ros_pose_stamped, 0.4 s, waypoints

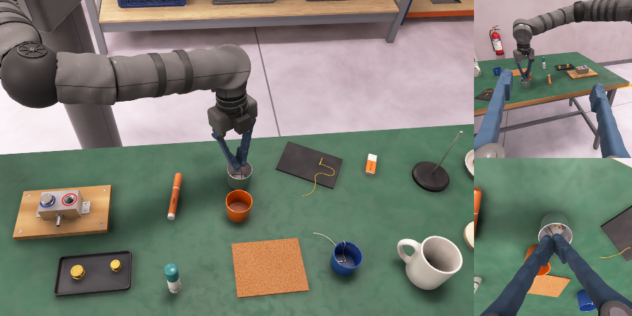R 622 -290 898, 14 -12 -98, 63 78 0, 0. L 396 116 1097, 14 -99 -7, -97 -13 -19, 124. Camera 760 -855 1657, -15 60 -79, 96 28 3
right_pose: {position: {x: 0.6221, y: -0.2901, z: 0.8981}, orientation: {x: 0.333, y: 0.938, z: -0.034, w: 0.087}}
right_gripper: {position: 0.0000}
left_pose: {position: {x: 0.3962, y: 0.1158, z: 1.0969}, orientation: {x: 0.505, y: -0.529, z: 0.555, w: 0.396}}
left_gripper: {position: 0.1240}

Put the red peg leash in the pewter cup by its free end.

right_pose: {position: {x: 0.6302, y: -0.2899, z: 0.8808}, orientation: {x: 0.333, y: 0.938, z: -0.033, w: 0.088}}
right_gripper: {position: 0.0002}
